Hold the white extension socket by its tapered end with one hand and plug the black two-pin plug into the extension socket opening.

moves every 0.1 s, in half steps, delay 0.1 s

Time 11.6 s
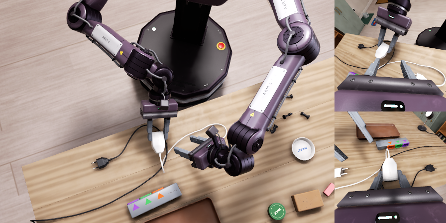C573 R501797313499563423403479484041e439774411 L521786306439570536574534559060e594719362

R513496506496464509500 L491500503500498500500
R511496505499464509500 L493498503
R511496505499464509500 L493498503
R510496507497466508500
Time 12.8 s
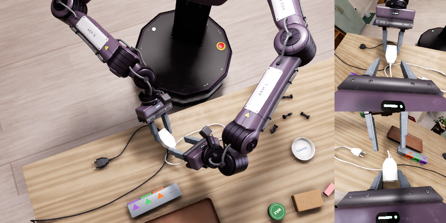C573 R506797314531562428428466440041e429767415 L517787306438570535572534560060e592721362

hold
L501498503
hold
R502498501 L502498504
hold
R501498503
L501498503
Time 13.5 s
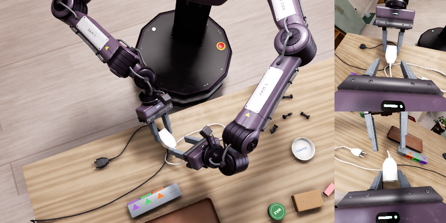C573 R507797314530562428428466440041e430767415 L517787306438570535572534560060e592721362

L499500502
L494510505
L488520511499500502500
L480530515
L477534516
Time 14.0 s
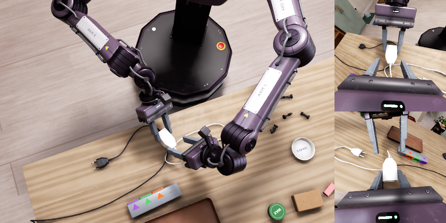C573 R506797314530562428428466440041e429767415 L516789307438570535572534560060e592722361

L478530514
L482524512
L490512508
hold
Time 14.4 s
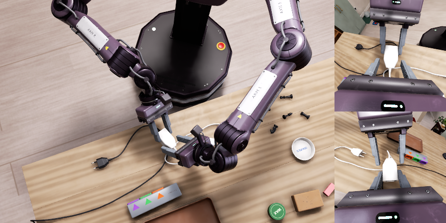C573 R506797314530562428428466440041e429767415 L511796309437570535572534560060e590726360

hold
L501498503500502500460
L501498503500502500460
L501498503500500500460
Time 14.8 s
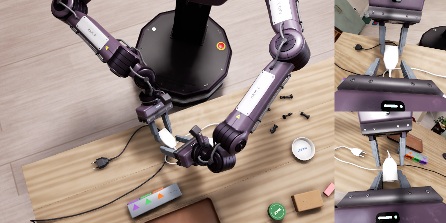C573 R507797314530562428428466440041e429767415 L511797309438570535573535560060e590726360

hold
L502498504500500500460
L501498503500500500460
L501498503500500500490
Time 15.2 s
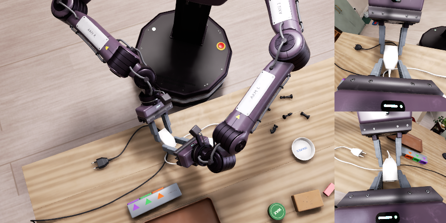C573 R506797314530562428428466440041e429767415 L511797309438570535572534560041e590726360

L501498503499500502490
L501498503499500502490
hold
L501498503500500500500
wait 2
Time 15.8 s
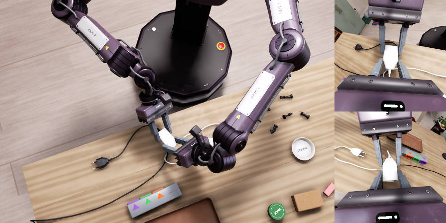C573 R506797314530562428428466440041e429767415 L511797309438570535572535560041e590726360

R501498503500500500521
hold
hold
hold
hold
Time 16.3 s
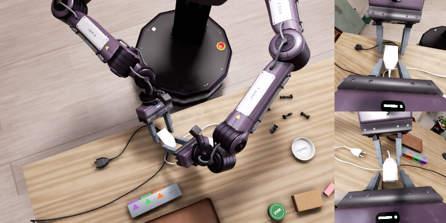C573 R506797314530563428428466440062e430767415 L511797309437570535572535560041e590726360

hold
R497494508500502500500
R490488518501504498500
R480476533499512497494
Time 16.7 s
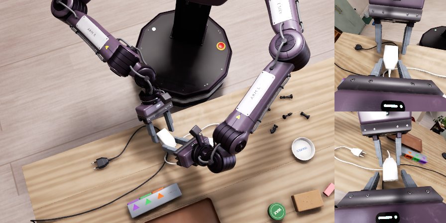C573 R506796315530563428427466440062e429766415 L511797309437570535572535560041e590726360

R467464548498520496500e480504525
R459466542499528494500 L501498506500498500500
R457482514500534493500 L501498506501496498500
R457494488500538493500 L502498504501496498500
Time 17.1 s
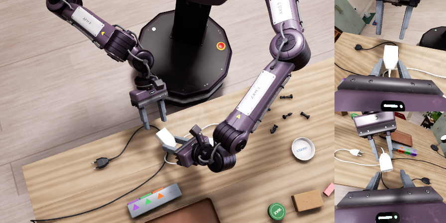C573 R498790323519561423417468454056e425767420 L511796310437570535572534561041e591726360

R457498478498538492500 L505500503501496498500
R459498479498538492500 L507500505504494498500
R456498482500538493500 L507498507505490496500
R458498483498538492500 L509498508506488495500
